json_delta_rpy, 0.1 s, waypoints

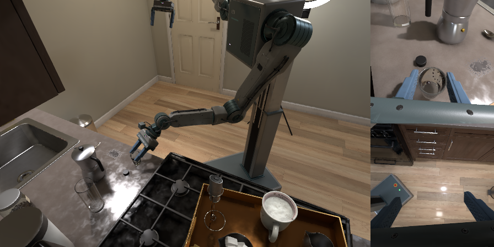R 442 -389 461, 31 31 -90, 79 -61 7, 110. L 743 187 50, 76 23 -60, 29 -96 0, 48. Camera 670 885 761, -20 -75 -63, -96 29 -5

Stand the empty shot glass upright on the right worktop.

{"right": {"position": {"x": 0.2, "y": 0.8, "z": 0.2}, "rotation": {"roll": -0.1, "pitch": 0.0, "yaw": 0.0}}, "left": {"position": {"x": 0.1, "y": -0.3, "z": 0.0}, "rotation": {"roll": 0.0, "pitch": 0.1, "yaw": 0.0}, "grip": 0.68}}
